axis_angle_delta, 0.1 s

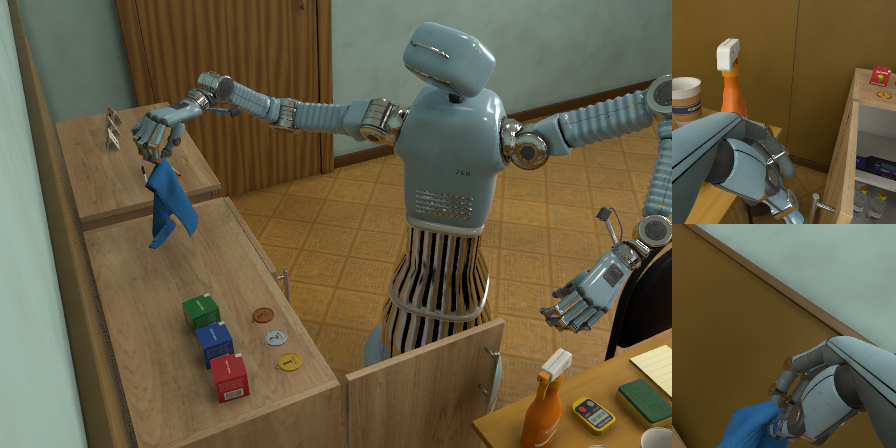R 429 -631 1090, 40 -12 -91, 87 -26 41, 0, tips 16 77 125, 25 89 127, 6 89 127, -11 90 122, -28 93 106. L 411 297 886, -26 -60 -75, -96 24 14, 45, tips 16 -59 127, 25 -120 128, 6 -120 127, -11 -121 122, -27 -123 106. Camera 1497 187 1787, -77 -27 -57, -33 95 -1

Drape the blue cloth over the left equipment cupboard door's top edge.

right position: 0.0 0.0 0.0; thumb: 0.1 0.6 -0.2; index: -0.1 -0.5 -0.1; middle: 0.0 -0.4 -0.2; ring: 0.0 0.1 0.0; little: 0.0 0.1 0.0
left position: 0.0 0.0 0.0; gripper: 4.5; thumb: 0.0 0.1 0.0; index: 0.0 0.0 0.0; middle: 0.0 0.0 0.0; ring: 0.0 0.0 0.0; little: -0.1 0.0 0.0
